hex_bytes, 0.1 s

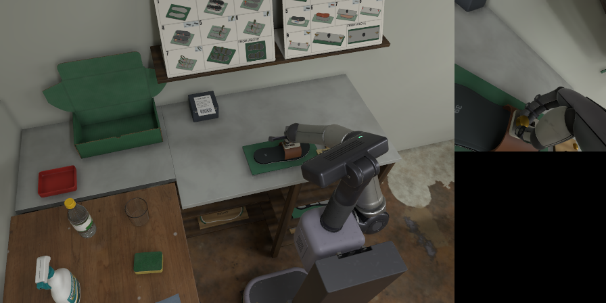R 266 1182 930, 0 100 -1, 15 1 99, 11, tips 12 27 104, 20 51 105, 6 50 104, -8 36 47. Base. Camera 1274, 1 80 60, 100 -2 0

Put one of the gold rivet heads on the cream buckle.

80D8037FF7E3804AA0FFF800800800800800800800800800800800800800800800
